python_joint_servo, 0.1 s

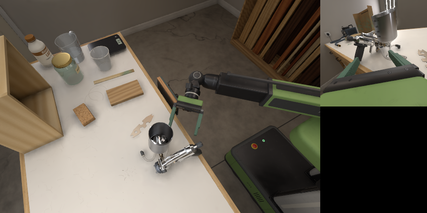R joints -45 180 -101 89 -90, 368 678 964, -68 70 -20, 72 70 0, 103. Torso joints 514. Camera 126 884 1656, 48 -21 -85, -47 -88 -4
arm.servo_j([-0.791, 0.180, -1.768, 1.550, -1.567])
arm.gripper.move(0.103)
torso.move(0.514)

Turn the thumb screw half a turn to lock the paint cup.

arm.servo_j([-0.764, 0.176, -1.738, 1.577, -1.569])
arm.gripper.move(0.110)
